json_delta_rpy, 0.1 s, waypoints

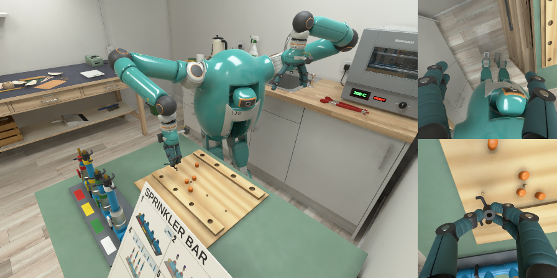R 338 -423 77, 5 0 -100, 97 25 4, 10, tips 0 -14 144, 12 14 146, -12 14 146. L 325 97 330, 0 0 -100, 0 -100 0, 126, tips 0 75 145, 12 -74 147, -12 -74 147. Base. Camera 1057 -547 635, -79 31 -53, 36 93 2

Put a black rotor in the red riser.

{"right": {"position": {"x": -8.2, "y": -82.0, "z": 62.0}, "rotation": {"roll": 0.4, "pitch": 0.1, "yaw": 4.3}, "grip": 0.00, "thumb": {"thumb_x": 0.0, "thumb_y": 6.3, "thumb_z": -2.3}, "index": {"index_x": 0.0, "index_y": -4.4, "index_z": -1.6}, "middle": {"middle_x": 0.0, "middle_y": -4.4, "middle_z": -1.6}}, "left": {"position": {"x": -0.3, "y": -0.6, "z": -0.7}, "rotation": {"roll": 0.1, "pitch": -0.1, "yaw": 0.0}}, "base": {"forward": 0.4, "left": 0.2, "turn_left": 0.0}}
